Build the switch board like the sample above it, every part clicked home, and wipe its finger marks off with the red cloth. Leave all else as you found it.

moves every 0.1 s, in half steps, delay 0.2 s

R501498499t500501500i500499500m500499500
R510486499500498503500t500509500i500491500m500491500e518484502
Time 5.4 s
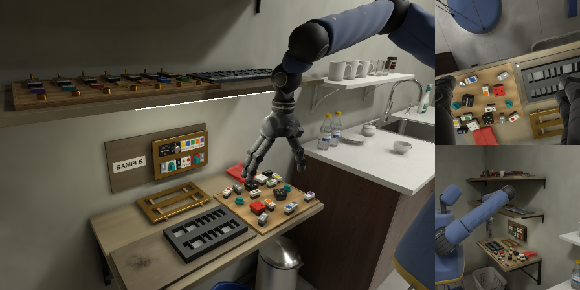C523 R545590419501600499406500467152t500408677i515590678m485590678e635479477

R525470501500494506500t500512500i500488500m500488500e544454501
R545446505500490508500t500511499i500489499m500489499e573440509
R563426508498486513500t500508499i500490499m500490499e596448529
R573416509498482515500t500507500i500489500m500489500
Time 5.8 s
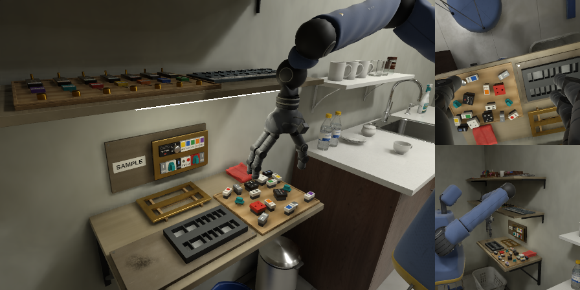C523 R550584419497600499407497463136t500420677i515578678m485578678e644471478

R574414511498482515500t500506500i500488500m500488500
R573414512498482513500t500506500i500488500m500488500
R572414511498482513500t500507500i500488500m500488500
R569416508498482513500t500508500i500488500m500488500e622480528
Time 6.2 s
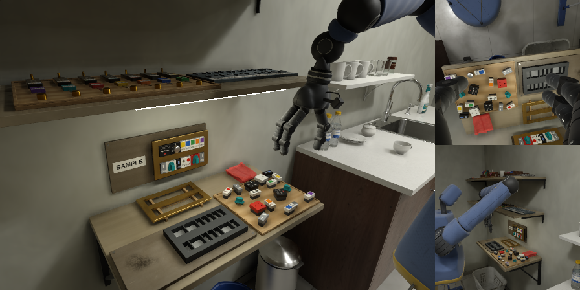C523 R565566422485599497414486451114t500428677i515564678m485564678e668463486

R569416508498484513500t500508500i500488500m500488500e625482522
R569414508498484513500t500509500i500488500m500488500e624488521
R570414509498482513500t500509500i500489500m500489500e624498521
R569414511498482513500t500510500i500495500m500495500e627502518
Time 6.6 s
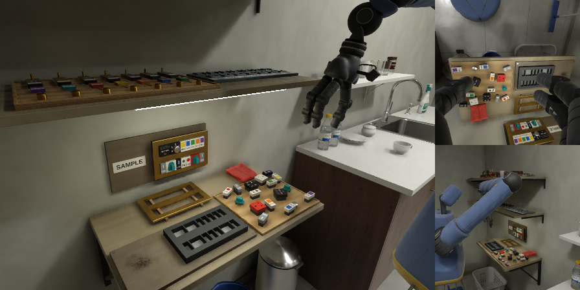C523 R580548425475597494423476441090t500438677i515550678m485550678e694459490

R567414509496482514500t500510500i500496500m500496500e625508514
R567414509496482514500t500510500
R567416509498482513500t500503500i500496500m500496500
R567416509498482513500t500515498i500487498m500487498e604532514
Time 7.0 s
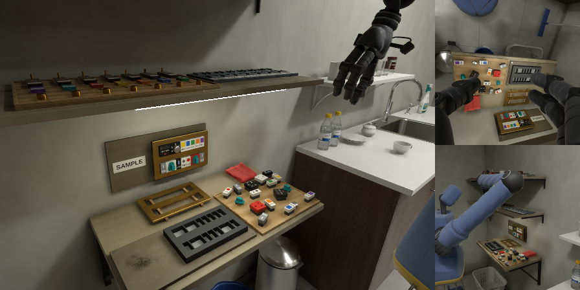C523 R596530427465593488435467432072t500450677i515544678m485544678e721460493

R567414509498482513500t500503500i500498500m500498500
R566414511498482513500t500515498i500492499m500492499
R567412509498482513500t500497501i500507501m500507501
R567414509496482514500
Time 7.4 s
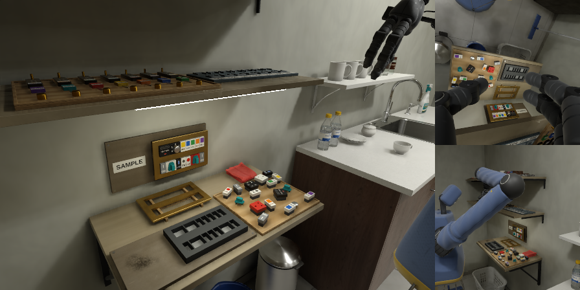C523 R611512430458589482448460425056t500459676i515537677m485537677e744465494

R567416509498482515500e601532484
R569414511499482514500
R567414509498482513500
R558424507497484511500
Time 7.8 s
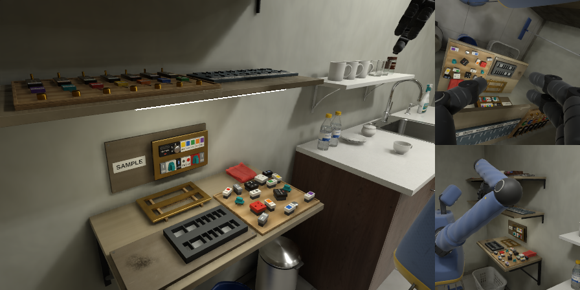C523 R626494433450583476463454419064t500456677i515543678m485543678e764471490

R541442506498488510500
R523466501
R506484497499496501500
hold
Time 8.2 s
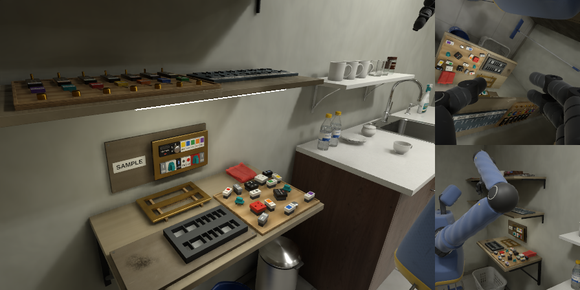C523 R636481434447579470474451417065t500456677i515543678m485543678e774474488

R497500497
hold
hold
R497498494
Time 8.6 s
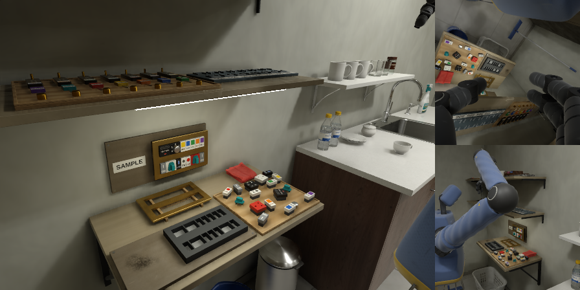C523 R636481434447579469475450417065t500456677i515543678m485543678e774475488

R496496493
R496496493
hold
hold
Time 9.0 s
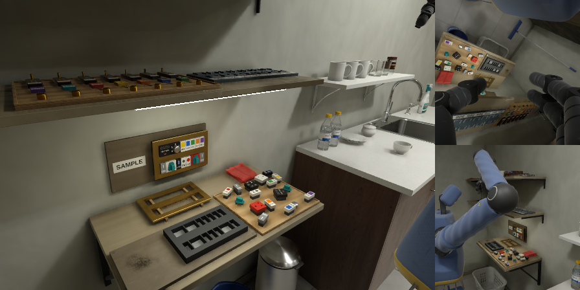C523 R636481434447579469475450417065t500456677i515543678m485543678e774475488

hold
B500503500
B501512498
B503524495
B505536493
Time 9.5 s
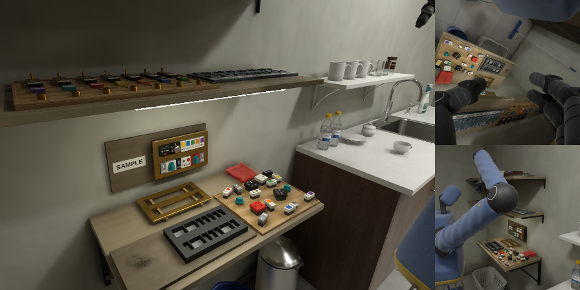C523 R636481434447579469475450417065t500456677i515543678m485543678e772475488

B506546492
B506555491
B507561490
B508563489
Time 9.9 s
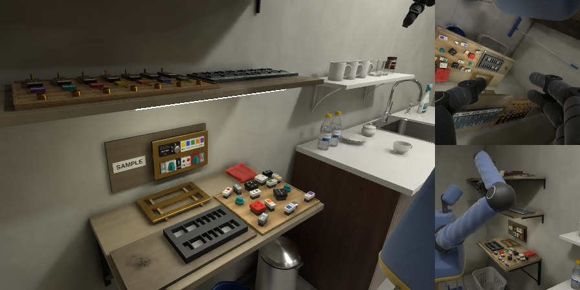C523 R620481431446579470473450418065t500456677i515543678m485543678e755474482

B508563489
B508561490
B507556490
B506547492
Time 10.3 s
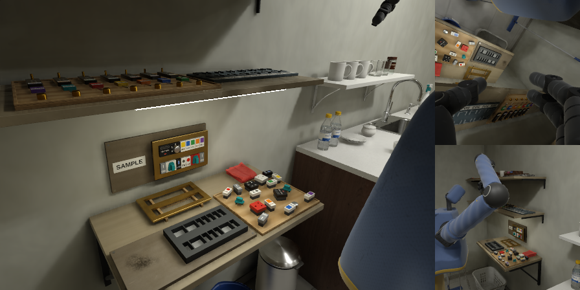C523 R596481427445579472470450418065t500456677i515543678m485543678e735475473

B504537494
B503526496
B502513498
B499508498
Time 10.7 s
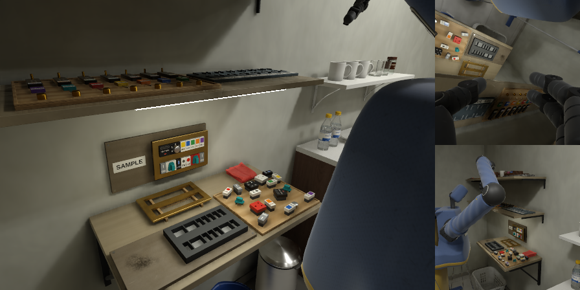C523 R579481425445579473468450419065t500456677i515543678m485543678e722475468

B496514497
B493526494
B489538492
B486549490
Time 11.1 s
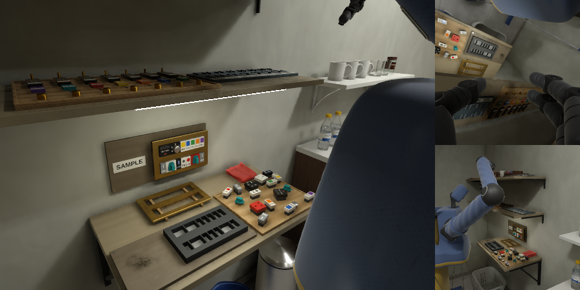C523 R577481423444578473468450420065t500456677i515543678m485543678e715475464

B485556489
B484560487
B484560487
B485558488
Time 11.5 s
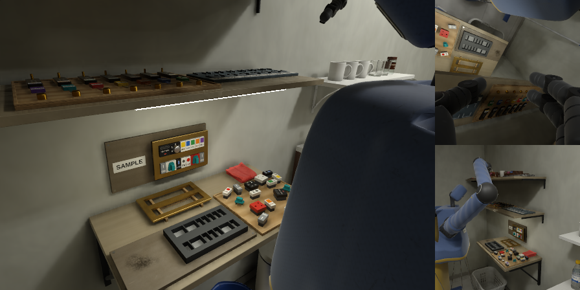C523 R557481411444579475465451420065t500456677i515543678m485543678e698474449

B486553489
B488545491
B491534493
B494521496
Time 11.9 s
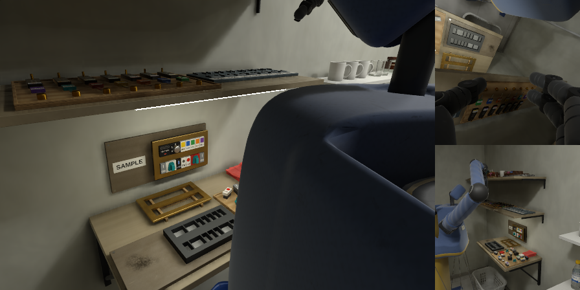C523 R539481402443579477462450422065t500456677i515543678m485543678e682475434

hold
hold
hold
hold
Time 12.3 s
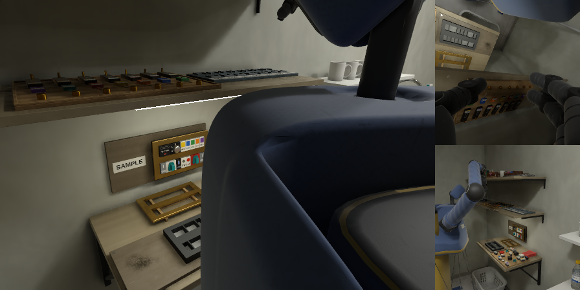C523 R533481399443579478462450422065t500456677i515543678m485543678e679475430

R485498490501500498500
hold
hold
hold
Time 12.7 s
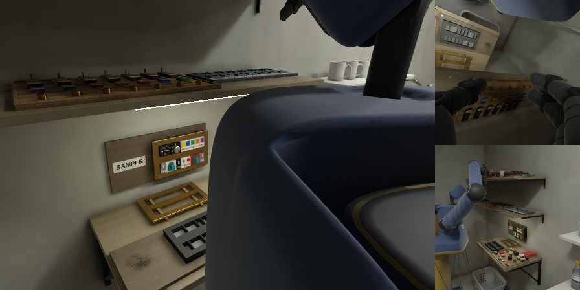C523 R533481399443579478461451422065t500456677i515543678m485543678e677474430

hold
hold
hold
R494502495
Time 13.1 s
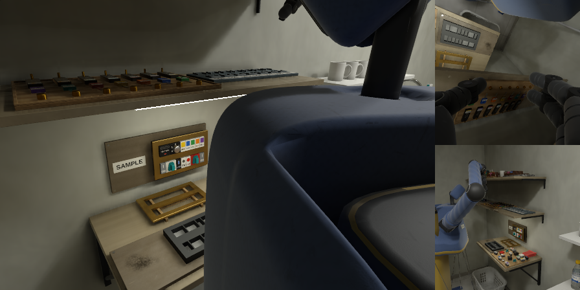C523 R533481399443579478461451422065t500456677i515543678m485543678e678475430

R497508495e510516498
R498516496e510526498
R500522497e508532496
R498526499e507536498
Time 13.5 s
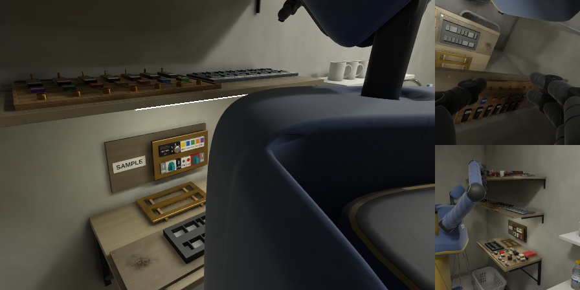C523 R533482398443579478461451422065t500456677i515543678m485543678e678477430

R497534497e507542498
R497540495e508548499
R497546495e510552500
R498550496e510554503
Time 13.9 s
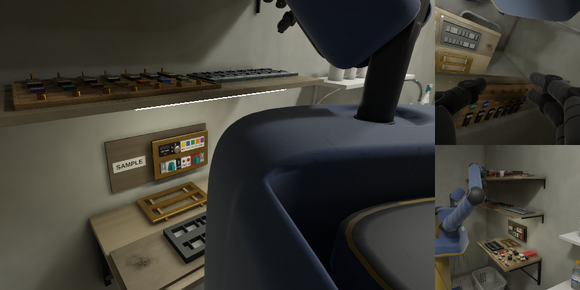C523 R533489399443579478461451422065t500456677i515543678m485543678e678484430

R497548497e509552502
R497542497e508550499
R497538497e507548498
R498538496e507548498
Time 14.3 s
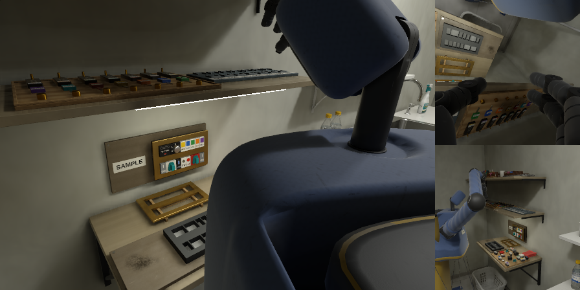C523 R533500399443579478461451422065t500456677i515543678m485543678e678494431

R498542496e508550499
R498540496e508548499
R497536497e507546498
R497538497e507546498
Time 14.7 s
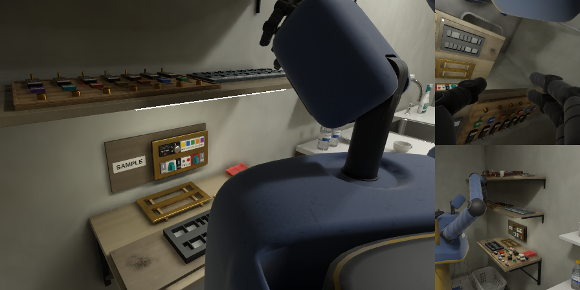C523 R533509399443579478461451422065t500456677i515543678m485543678e678503431

R497540495e507546498
R498542496e508548499
R498540496e508548499
R497538497e507546498
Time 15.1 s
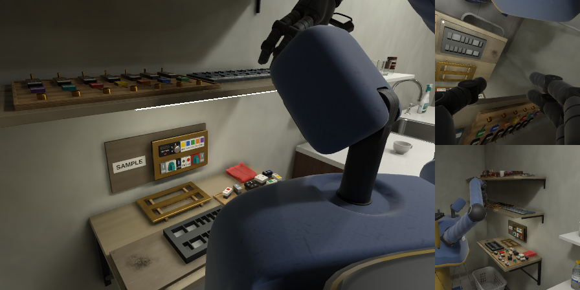C523 R533518399443579478461451422065t500456677i515543678m485543678e678512431

R497538497e507546498
R497538497e507546498
R498536496e507546498
R498542496e508550499
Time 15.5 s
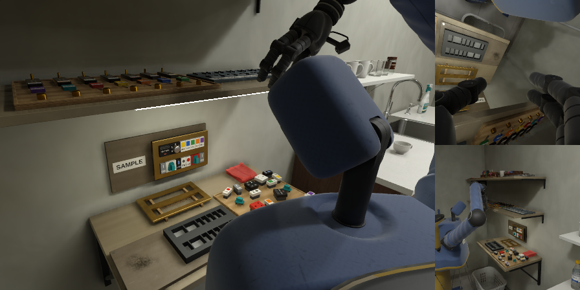C523 R533527399443579478461451422065t500456677i515543678m485543678e678521431

R498542496e508550499
R497540497e507548498
R497540497e507548498
R498540496e507548498
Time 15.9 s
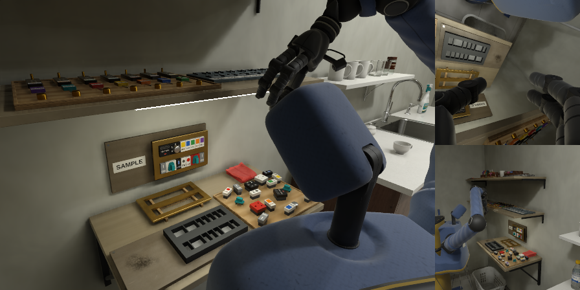C523 R533536399443579478461451422065t500456677i515543678m485543678e678530431

R498542496e508550499
R498544496e507550501
R497540497e507548501
R497536497e507546498
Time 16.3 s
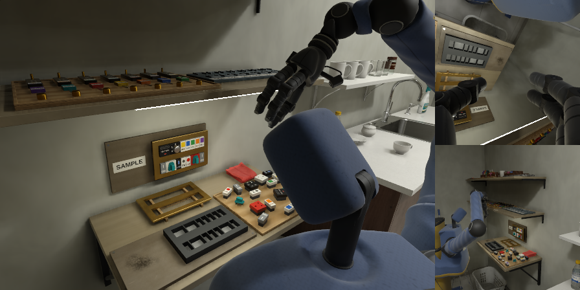C523 R533545398443579478461451422065t500456677i515543678m485543678e678539431

R497542497e507548498
R498544496e508550499
R500540497e507548501
R500536497e507546498
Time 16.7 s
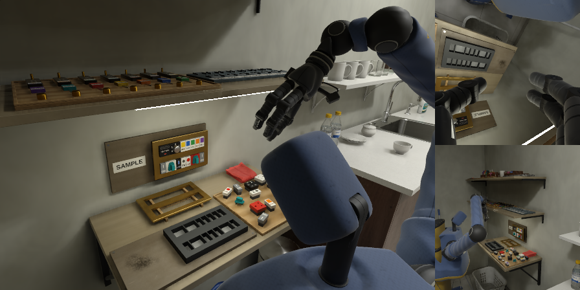C523 R533554399443579478461451422065t500456677i515543678m485543678e678548431

R497536497e507546498
R497540497e506546499
R497540497e507546501
R498538496e507546498
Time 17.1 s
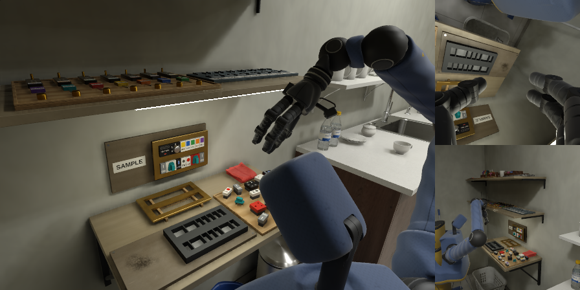C523 R533563399443579478461451422065t500456677i515543678m485543678e678557431

R498538496e507548498
R498542496e507550498
R497540497e507548498
R497536497e505544497
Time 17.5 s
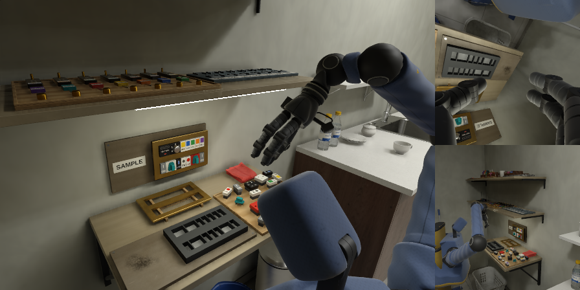C523 R533572398443579478461451422065t500456677i515543678m485543678e678566431

R498528499e504540495
R500520497e505532497
R498514496e506522499
R498508496
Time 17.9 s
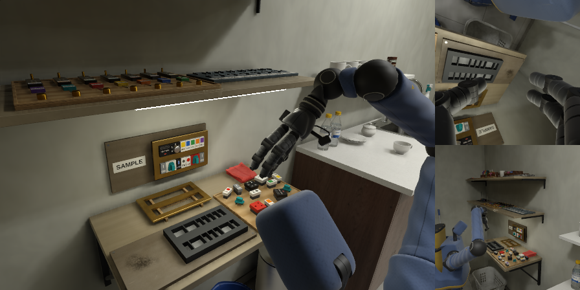C523 R533579399443579478461451422065t500456677i515543678m485543678e678574430

hold
hold
hold
R497502497
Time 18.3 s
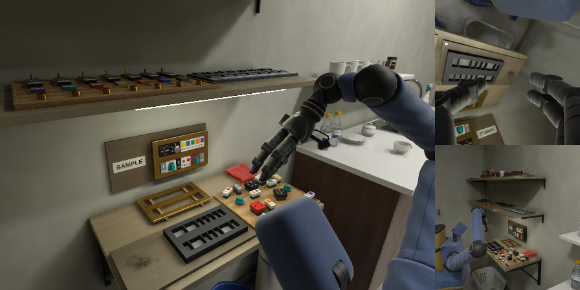C523 R533581399443579478461451422065t500456677i515543678m485543678e678574430

R497510497e506518499
R497524497e506532499
R500538497e506544499
R500548497e509552502
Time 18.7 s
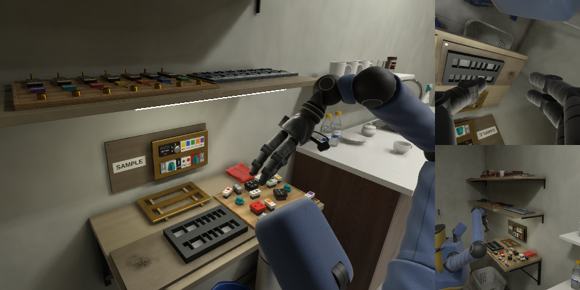C523 R533584399443579478461451422065t500456677i515543678m485543678e678577430

R497550497e509552502
R497542497e507548501
R497538497e506546499
R498540496e506548499
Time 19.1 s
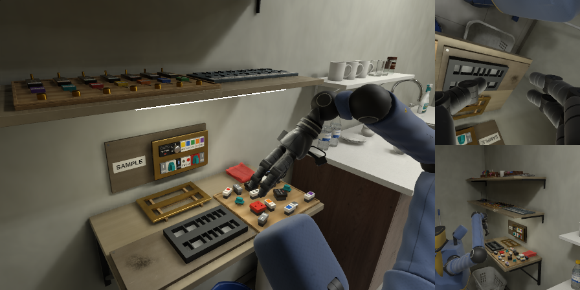C523 R533594399443579478461451422065t500456677i515543678m485543678e679587431

R498542496e506548499
R498538499e507546498
R498536499e507546498
R497538497e506546499
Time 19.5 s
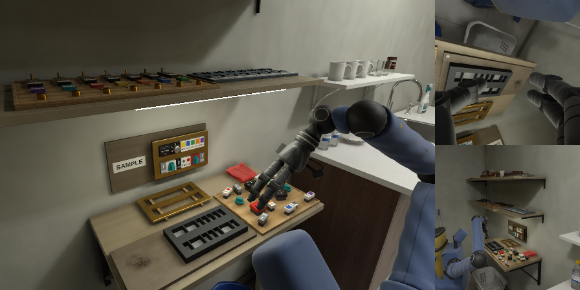C523 R533603399443579478461451422065t500456677i515543678m485543678e679596431

R497534497e504544498
R500522497e504534495
R500508497
hold
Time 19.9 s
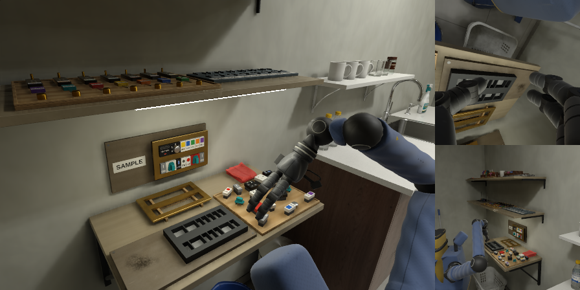C523 R533610399443579478461451422065t500456677i515543678m485543678e678604430

hold
hold
hold
E497496
E483477
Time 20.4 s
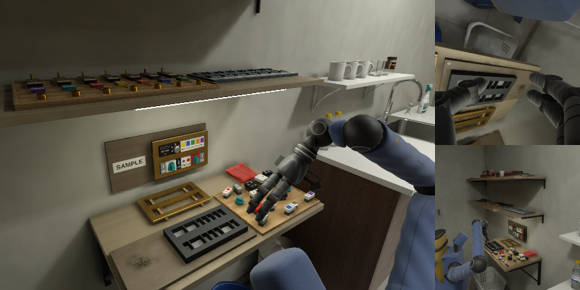C523 R533610399443579478461451422065t500456677i515543678m485543678e678604430

E460446
E435413
E417388
E410380
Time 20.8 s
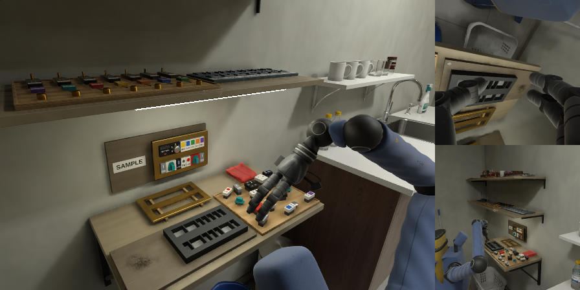C523 R533610399443579478461451422065t500456677i515543678m485543678e678604430

E417389
E437416
hold
hold
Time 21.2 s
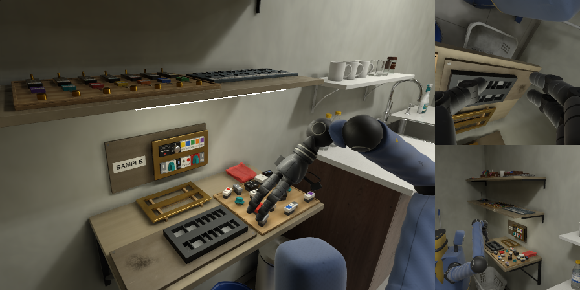C523 R533610399443579478461451422065t500456677i515543678m485543678e678604430

hold
hold
hold
hold
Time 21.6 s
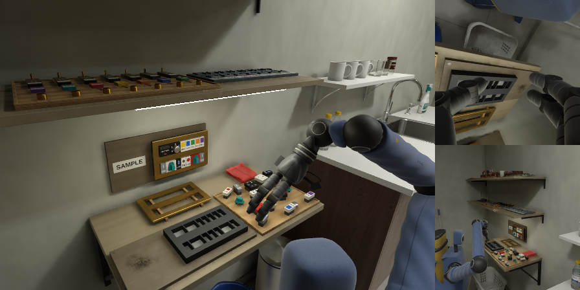C523 R533610399443579478461451422065t500456677i515543678m485543678e678604430

hold
R487500508496498497500
R479504523495494493500
R493516554500490484500
R516526575509488477500
R533530583516486474500e483426443
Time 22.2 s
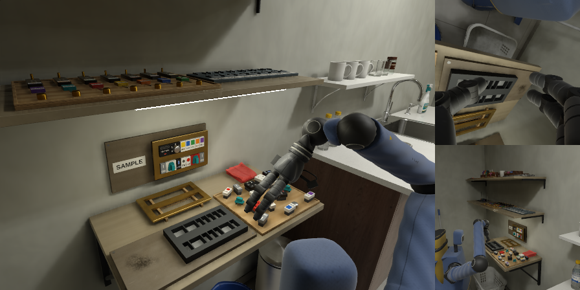C523 R531611403447581475462450422065t500456677i515543678m485543678e674601431

R539530582518488472500e477416434
R537526570518490474500e473420434
R530524559515492476500e474420426
R531522557517492478500e474414410
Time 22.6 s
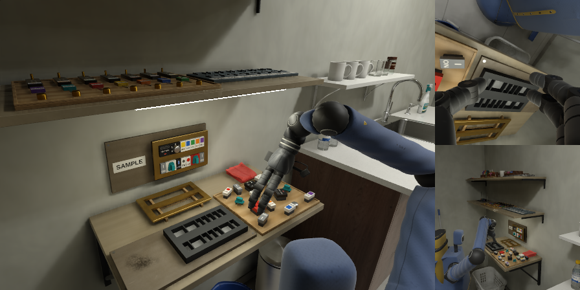C523 R538618420464591478463464415065t500456677i515543678m485543678e669586420

R532522559517492478500e467410401
R538524564519490476500e455414403
R541528568520490474500e444418408
R545530573522490473500e431418402
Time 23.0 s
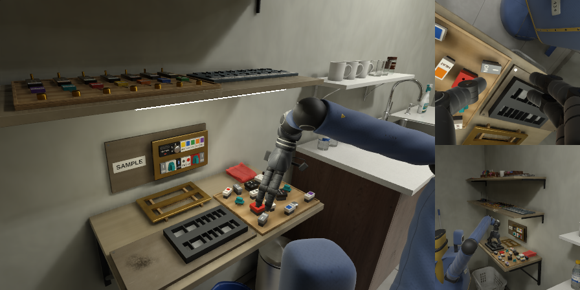C523 R545624434479597485464478409065t500456677i515543678m485543678e662569402

R539524566519492476500e432430408
R532518549517494482500e448456438
R520510529512496487500e472478472
hold
